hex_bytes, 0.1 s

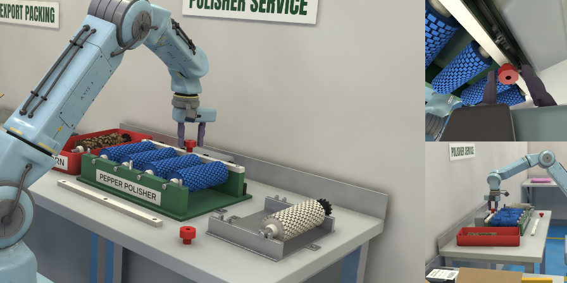R -52 303 1315, 0 100 1, 92 0 40, 41. Camera 404, 2 22 98, 100 -7 0

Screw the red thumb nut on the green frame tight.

7DA8058017FF80156B6FE
